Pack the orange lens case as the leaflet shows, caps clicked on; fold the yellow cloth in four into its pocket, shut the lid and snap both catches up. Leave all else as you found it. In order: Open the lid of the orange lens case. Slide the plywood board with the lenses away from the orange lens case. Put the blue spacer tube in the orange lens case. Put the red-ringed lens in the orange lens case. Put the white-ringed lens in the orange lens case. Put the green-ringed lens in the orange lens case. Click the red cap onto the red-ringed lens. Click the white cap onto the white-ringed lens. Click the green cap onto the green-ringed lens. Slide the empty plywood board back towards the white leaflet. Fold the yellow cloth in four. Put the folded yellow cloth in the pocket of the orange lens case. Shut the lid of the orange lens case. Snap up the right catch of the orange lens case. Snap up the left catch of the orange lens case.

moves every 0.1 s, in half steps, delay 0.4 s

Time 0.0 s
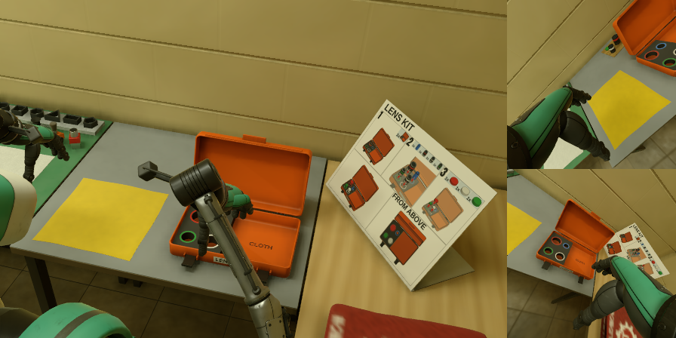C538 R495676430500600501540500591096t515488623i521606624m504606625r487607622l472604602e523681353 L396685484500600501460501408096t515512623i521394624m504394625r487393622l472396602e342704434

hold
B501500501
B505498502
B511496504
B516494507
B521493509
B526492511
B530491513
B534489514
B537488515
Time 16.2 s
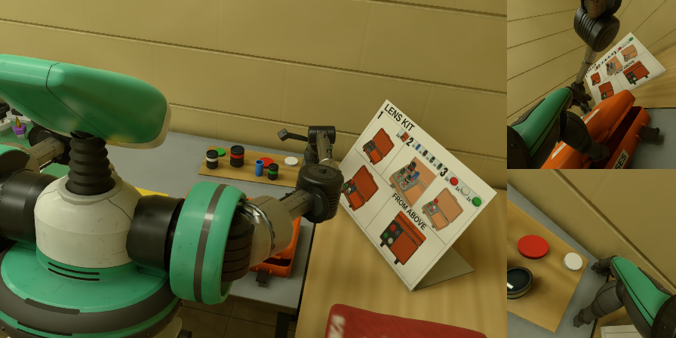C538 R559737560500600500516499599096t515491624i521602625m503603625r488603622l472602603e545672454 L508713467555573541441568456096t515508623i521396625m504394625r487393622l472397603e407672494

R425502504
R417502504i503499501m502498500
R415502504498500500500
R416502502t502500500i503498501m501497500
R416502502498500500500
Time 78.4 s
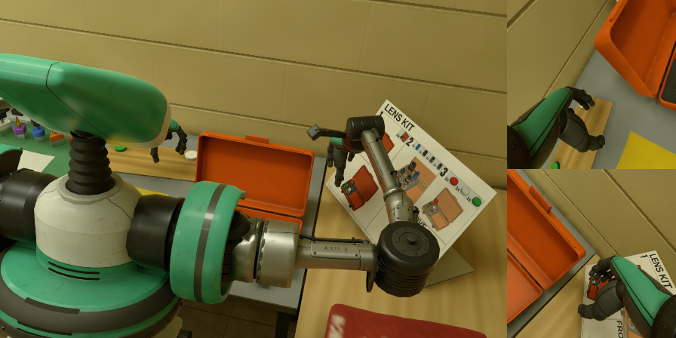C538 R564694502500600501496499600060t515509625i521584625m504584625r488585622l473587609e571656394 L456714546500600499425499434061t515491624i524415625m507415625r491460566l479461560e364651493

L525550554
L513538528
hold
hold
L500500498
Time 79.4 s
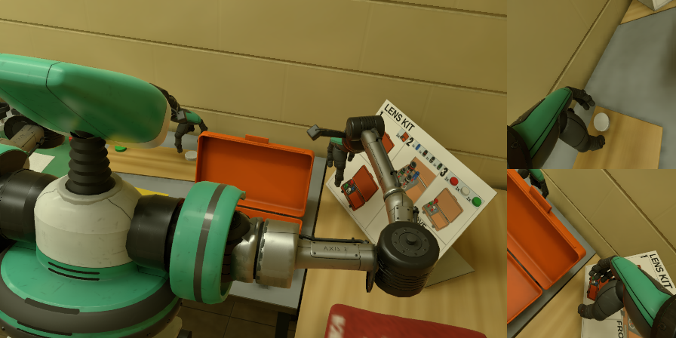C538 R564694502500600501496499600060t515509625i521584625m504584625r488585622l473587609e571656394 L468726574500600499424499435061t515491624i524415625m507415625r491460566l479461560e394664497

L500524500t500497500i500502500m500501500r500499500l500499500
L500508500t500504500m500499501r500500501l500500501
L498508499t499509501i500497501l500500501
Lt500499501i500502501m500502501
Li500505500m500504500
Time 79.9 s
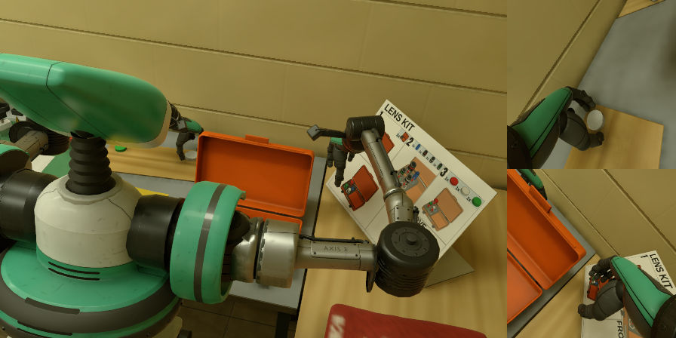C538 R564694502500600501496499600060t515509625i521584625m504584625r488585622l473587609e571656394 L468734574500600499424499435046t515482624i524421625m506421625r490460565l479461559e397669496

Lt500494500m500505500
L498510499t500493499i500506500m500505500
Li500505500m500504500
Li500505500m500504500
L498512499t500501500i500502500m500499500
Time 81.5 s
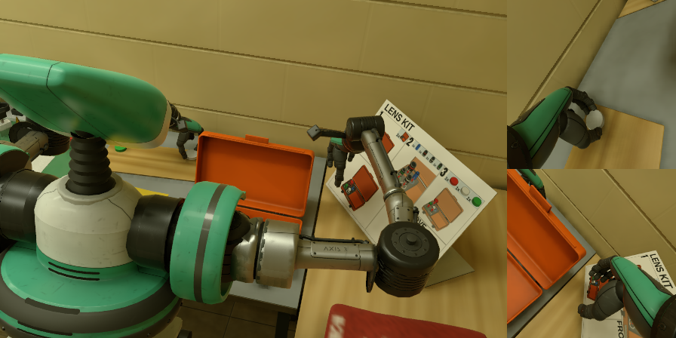C538 R564694502500600501496499600060t515509625i521584625m504584625r488585622l473587609e571656394 L468732574500600499424500435033t515476624i524429625m506429624r490460561l479461555e395667497

L460482392498498500500t503468488i498517495
L469486388496496501500t503469489m500515495r500499499l500499499
L477490384496494501500i498516496
L487494384498492500500t502470490r499499499l500499499e454484478
L497496384498492500500t502471490i498515496r499499499
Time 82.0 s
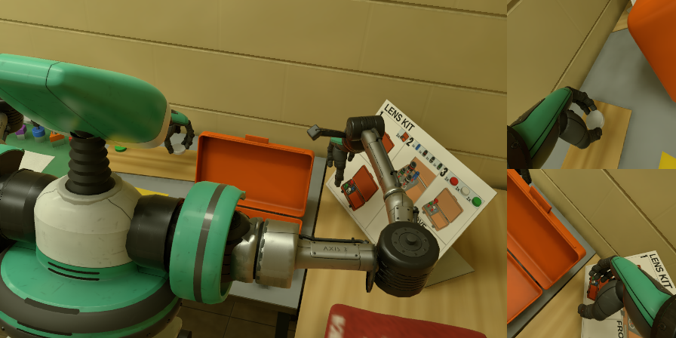C538 R564694502500600501496499600060t515509625i521584625m504584625r488585622l473587609e571655394 L458717553500600501424501435033t515477624i524429625m506429625r490459557l479460552e366652494

L512498386498492500500t502471491m500514495
L529500390499492502500t503472491
L549500396499492502500e548494521
L566498406498494500500e571492528
L576498414498496500500e587496531
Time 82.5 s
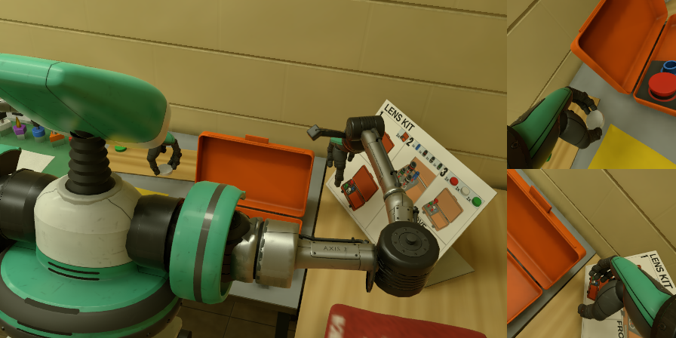C538 R564694502500600501496499600060t515509625i521584625m504584625r488585622l473587609e571656394 L455715523500600500429501430033t515477624i524429625m506429625r490458556l478459551e355649489

L579500417498496500500t503471490r500499500e597500528
L581500417500494500500e608502523
L581498417500494500500e614504514
L571506426500496500500t503469490i497516496m499515495e602508506
L556520441500496500500e582514501
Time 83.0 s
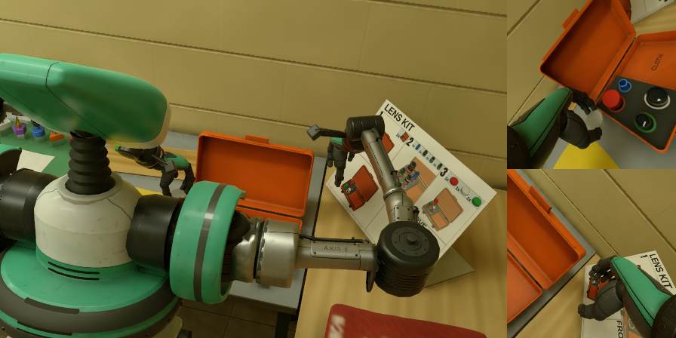C538 R564694502500600501496499600060t515509625i521584625m504584625r488585622l473587609e571655394 L468715501500600500433500426033t515477624i524429625m507429625r490458556l478458551e368648494

L534526463
L515512484
hold
hold
hold
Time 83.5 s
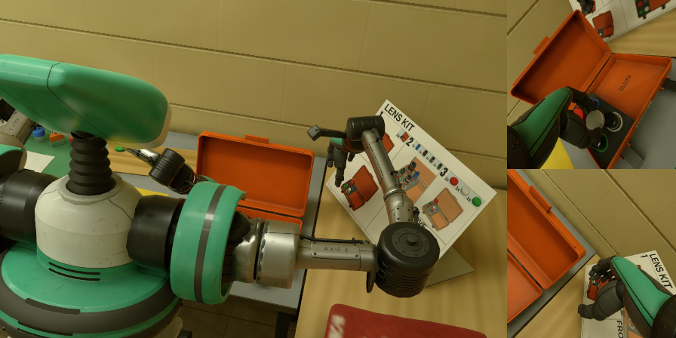C538 R564694502500600501496499600060t515509625i521584625m504584625r488585622l473587609e571656394 L487717481500600499436499423033t515477624i524429625m506429625r490457556l478458551e395650497

L499510496502500491500t503470490
L499518494504500483500
L497520495
L498516499501500494500
L500514500
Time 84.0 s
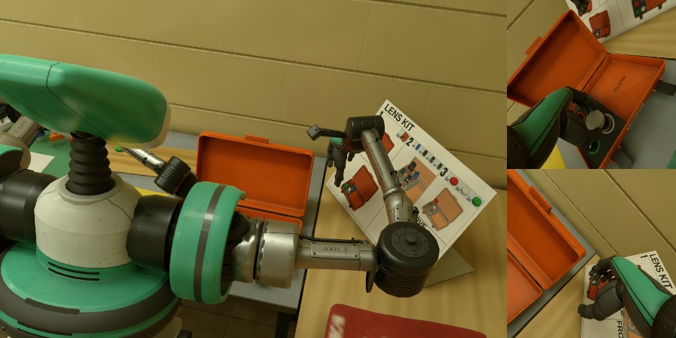C538 R564694502500600501496499600060t515509625i521584625m504584625r488585622l473587609e571656394 L489718479500600499436500423033t515477624i524428625m505429625r490457556l478458551e398652497

L500514500
L500514498
L500512500
L500514500
L500518500
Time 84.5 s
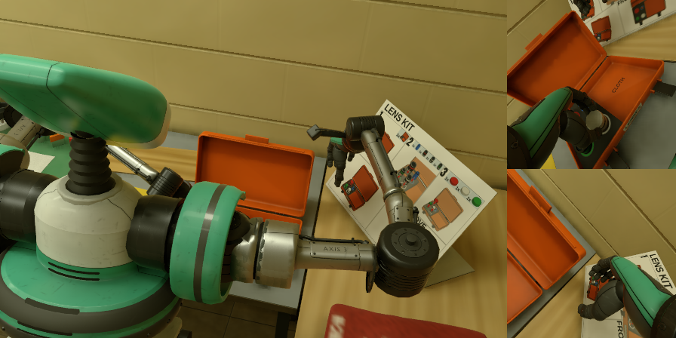C538 R564694502500600501496499600060t515509625i521584625m504584625r488585622l473587609e571656394 L489723479508600501437506423033t515477624i524428625m505429625r490457556l478458551e396656498

Lt502469489i498517495m500516494
hold
L498514499t503466488i498518495m500517494
Lt503464486i498518495
L498512499t502472491i498514497m501513496
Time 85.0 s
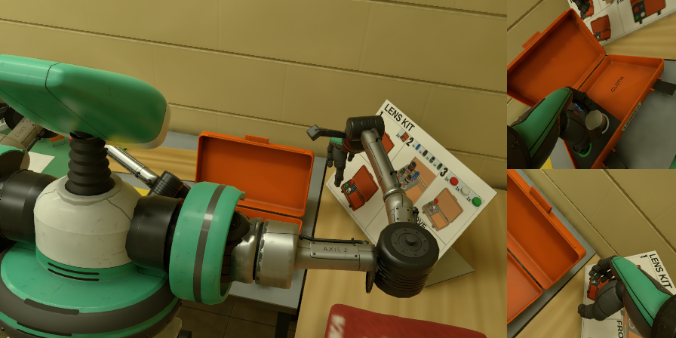C538 R564694502500600501496499600060t515509625i521584625m504584625r488585622l473587609e571656394 L490725479509600501437507423033t515476624i524428625m505429625r490457556l478458551e396657498

L498506499t501490498i499505499m500505499e502494500
L498498499498500500500t500501500i499500500m500499500
L498496499t500502500i500499500
L498496500t500502500i500499500m500499500
L498492500t500502500i500498500m500499500
L500484500t500507500i500495500m500495500r500501501l500501501
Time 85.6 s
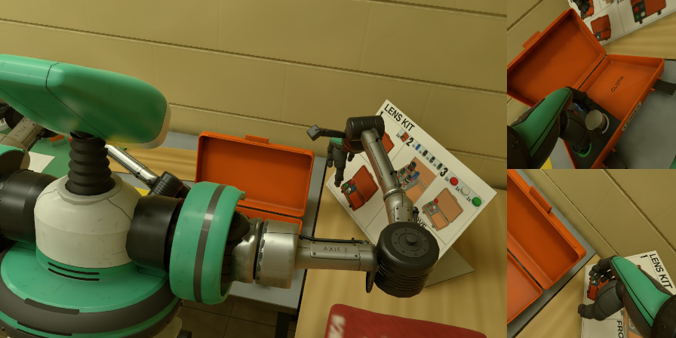C538 R564694502500600501496499600060t515509625i521584625m504584625r488585622l473587609e571656394 L490724479509600501437507423035t515478624i524428625m505428625r490457556l478458551e396656497

L500468500t500508500i500492500m500491500r500500503
L498456500t500506500i500495500m501493500r500502506l501502505
L486450511m501498500r500501503l501501504
L470452528r500503504e451468499
L444468550r500501505l500500502e419474497
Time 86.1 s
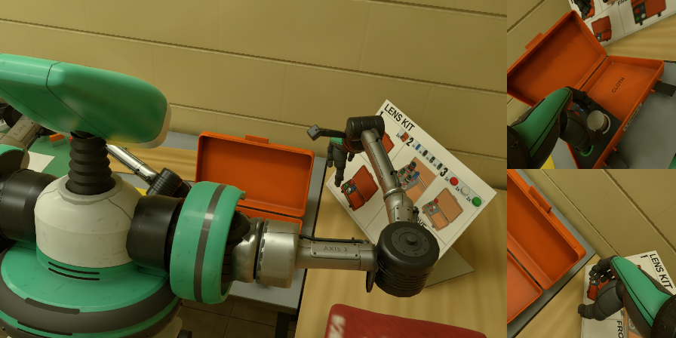C538 R564694502500600501496499600060t515509625i521584625m504584625r488585622l473587609e571656394 L489721479509600501437506423048t515485624i524422625m505422625r490458557l478459551e395654498

L425488565e395486490
L415500574r500500502l500500502e382498481
L415500576r500500501e386498472
L415502576l501500502e391500464
L417502575e402502460
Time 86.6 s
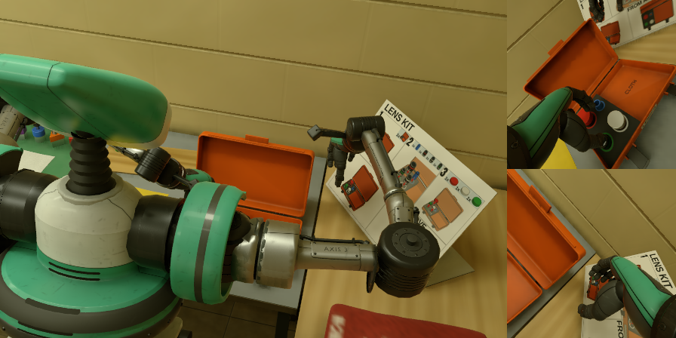C538 R564694502499600501496499600060t515509625i521584625m504584625r488585622l473587609e571656394 L481712486509600501437506423053t515487624i524420625m506420625r490460564l478461556e385649497

L420502579e412502457
L423504584m500499500l500500501e431504459
L429506589e448504465
L434506592500500502500i500499500
L438512593499500504500
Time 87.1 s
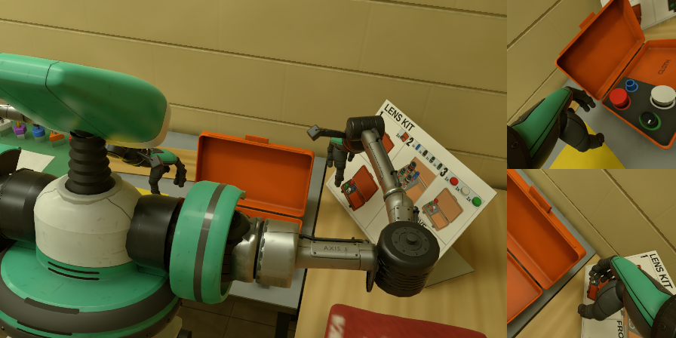C538 R564694502500600501496499600060t515509625i521584625m504584625r488585622l473587609e571656394 L457712508509600501436506423053t515487624i524420625m506420625r490460566l479461559e353649487

L443512596499500506500t500501500
L446512599
L448512599501500504500i500499500m500499500
L448512599501500504500e510500508
L448512599501500504500e520500516
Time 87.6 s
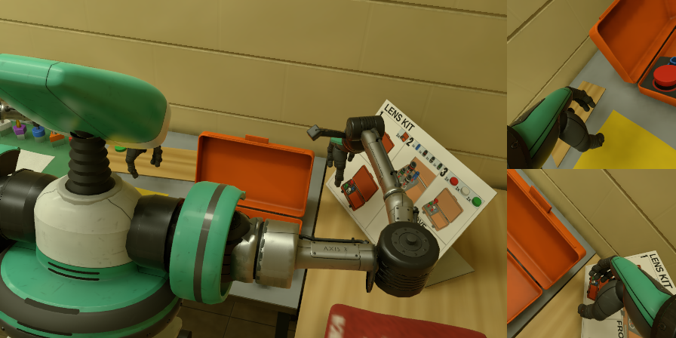C538 R564694502500600501496499600060t515509625i521584625m504584625r488585622l473587609e571656394 L441714529507600500436505423053t515487624i524419625m506419625r490460566l478461559e344649481

L446510599501500504500
L447514597501500506500
L448514599501500506500
L449518596
L457532578500498502500
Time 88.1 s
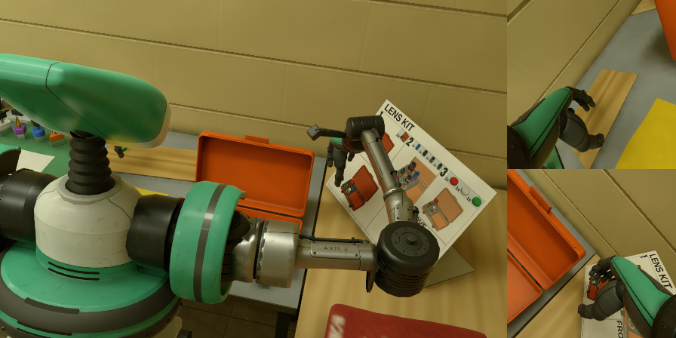C538 R564694502500600501496499600060t515509625i521584625m504584625r488585622l473587609e571655394 L427717555504600500436502423055t515488624i524418625m506418625r490460566l478461559e346650483

L468546555
L484536528502500501500
L494514510
hold
hold
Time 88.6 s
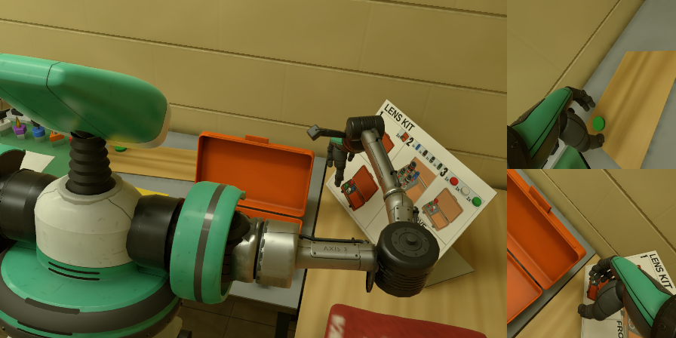C538 R564694502500600501496499600060t515509625i521584625m504584625r488585622l473587609e571656394 L414723578501600498437499423055t515488624i524418625m506418625r490460566l478461559e355657489

hold
hold
L500518502t500498500i500501500
L502536501t500490500i499505500m500504500r500500499l501500499
L502546501t500497500i500502500m500502500r500499500l501500500e516516506
